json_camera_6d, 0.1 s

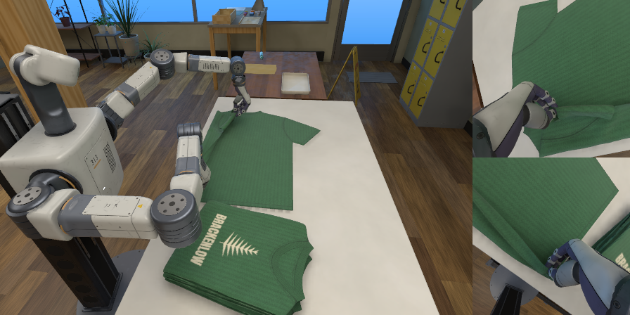R -167 95 990, -58 63 52, 82 49 31, 0, tips 10 48 121, 21 54 124, 4 60 125, -12 53 122, -28 55 109. L -4 -220 1349, -51 70 50, -86 -39 -33, 0, tips 16 -47 121, 23 -58 126, 4 -54 124, -12 -51 122, -28 -53 109. Base. Camera 711, -3 -80 -60
{"right": {"position": [-0.167, 0.095, 0.990], "rotation": [0.059, -0.603, 0.796, 0.815, 0.489, 0.310], "gripper": 0.000, "thumb": [0.010, 0.048, 0.121], "index": [0.021, 0.054, 0.124], "middle": [0.004, 0.060, 0.125], "ring": [-0.012, 0.053, 0.122], "little": [-0.028, 0.055, 0.109]}, "left": {"position": [-0.004, -0.220, 1.349], "rotation": [0.030, 0.598, -0.801, -0.861, -0.392, -0.325], "gripper": 0.000, "thumb": [0.016, -0.047, 0.121], "index": [0.023, -0.058, 0.126], "middle": [0.004, -0.054, 0.124], "ring": [-0.012, -0.051, 0.122], "little": [-0.028, -0.053, 0.109]}, "base": [0.000, 0.000, 0.000]}

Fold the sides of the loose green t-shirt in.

{"right": {"position": [-0.163, 0.097, 0.991], "rotation": [0.059, -0.605, 0.794, 0.794, 0.511, 0.330], "gripper": 0.000, "thumb": [0.020, 0.078, 0.102], "index": [0.020, 0.035, 0.115], "middle": [0.005, 0.047, 0.120], "ring": [-0.012, 0.053, 0.122], "little": [-0.028, 0.055, 0.109]}, "left": {"position": [0.011, -0.205, 1.359], "rotation": [0.030, 0.602, -0.798, -0.848, -0.407, -0.339], "gripper": 0.000, "thumb": [0.021, -0.078, 0.102], "index": [0.020, -0.035, 0.115], "middle": [0.005, -0.044, 0.119], "ring": [-0.012, -0.052, 0.122], "little": [-0.028, -0.053, 0.109]}, "base": [0.000, 0.000, 0.000]}
